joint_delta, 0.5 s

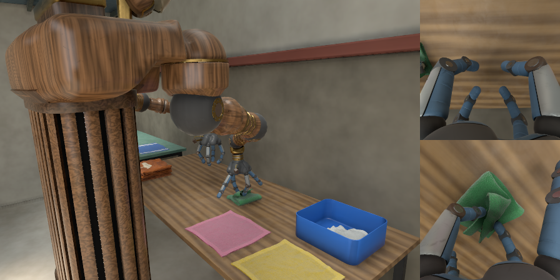R joints -19 76 -104 40 89 -76 -21, 701 224 40, -1 -12 -99, 12 99 -12, 31, tips 0 -25 179, 144 0 160, 0 25 179, -142 0 161. L joints 60 87 -105 80 89 -75 -32, 729 505 149, 0 0 -100, -61 79 0, 70, tips 0 45 179, 45 0 179, 0 -45 179, -45 0 179. Torso joints 379. Base. Camera -314 -770 649, 62 76 -22, 77 -64 -4

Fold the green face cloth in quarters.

R527500510541511568506507t500497500i502500498m499504501r496500497 L500500500500500500500501t500500500i500500500m500500500r500500500 B500500500
